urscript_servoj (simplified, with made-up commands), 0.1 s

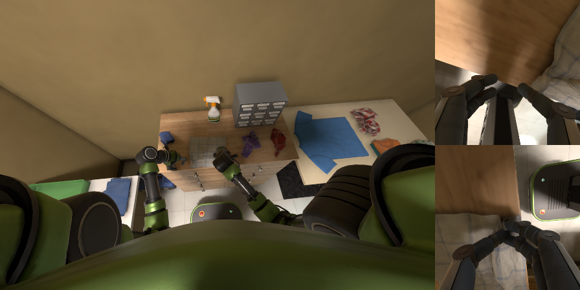R joints -36 -13 111 -29 -63 -136, 406 -51 185, 7 0 -100, -100 4 -7, 0, tips 0 -5 142, 12 5 144, -12 -1 144. L joints 12 -14 115 44 -93 103, 393 199 212, 3 -8 -100, 33 -94 8, 31, tips 0 24 145, 12 -23 147, -12 -23 146. Torso joints 728. Base. Camera 95 -4 1015, 45 -4 -89, -8 -100 0
right: servoj([-0.6234, -0.2338, 1.9320, -0.4991, -1.1012, -2.3812])
right: rq_move(255)
right: set_thumb([0.000, -0.005, 0.142])
right: set_index([0.012, 0.005, 0.144])
right: set_middle([-0.012, -0.001, 0.144])
left: servoj([0.2161, -0.2438, 2.0145, 0.7749, -1.6293, 1.7942])
left: rq_move(193)
left: set_thumb([0.000, 0.024, 0.145])
left: set_index([0.012, -0.023, 0.147])
left: set_middle([-0.012, -0.023, 0.146])
set_torso([0.728])
set_base([0.000, 0.000, 0.0000])

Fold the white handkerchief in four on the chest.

right: servoj([-0.6217, -0.2335, 1.9331, -0.4906, -1.1084, -2.3867])
right: set_thumb([0.000, 0.006, 0.136])
right: set_index([0.012, -0.003, 0.140])
right: set_middle([-0.012, -0.011, 0.139])
left: servoj([0.2064, -0.2462, 2.0190, 0.7661, -1.6185, 1.8134])
left: rq_move(186)
left: set_thumb([0.000, 0.028, 0.145])
left: set_index([0.012, -0.027, 0.147])
left: set_middle([-0.012, -0.027, 0.146])
set_base([0.000, 0.000, -0.0004])
